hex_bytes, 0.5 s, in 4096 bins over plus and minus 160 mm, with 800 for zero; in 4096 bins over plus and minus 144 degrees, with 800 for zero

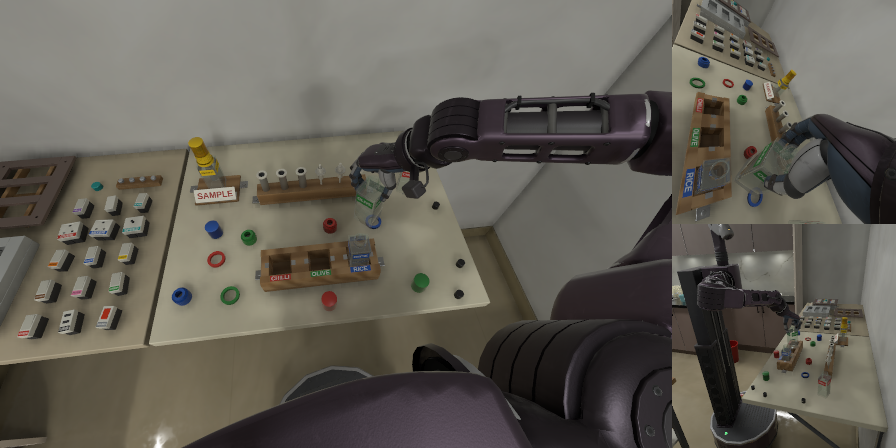R 65 424 344, 0 100 0, -81 0 59, 38, tips 13 15 104, 20 65 105, 5 65 105, -8 36 47, -18 35 43. Base. Head -19 58. Camera 659, 0 84 54, 100 0 0

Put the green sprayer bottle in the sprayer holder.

C74A748F38007FF67CB71800800800800800800800800800800800800800800800800800800800800
